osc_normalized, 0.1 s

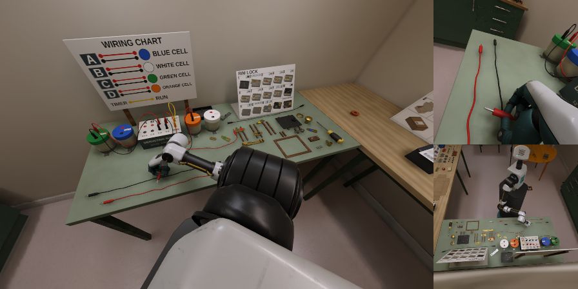R 417 -253 16, -8 27 -96, 95 30 0, 0, tips 17 36 105, 19 55 107, 6 43 66, -10 40 59, -21 40 53. Base. Head -64 50. Camera 28 -74 658, 28 -58 -77, -90 -44 1

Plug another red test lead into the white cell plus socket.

[-0.004, -0.003, 0.007, 0.000, 0.000, 0.000, 0.99, 0.000, 0.000, 0.000, 0.000, 0.000, 0.000, 0.000, 0.000, 0.000, 0.000, 0.000, 0.000, 0.000, 0.000, 0.000, 0.000, 0.000, 0.000, 0.000, 0.000]
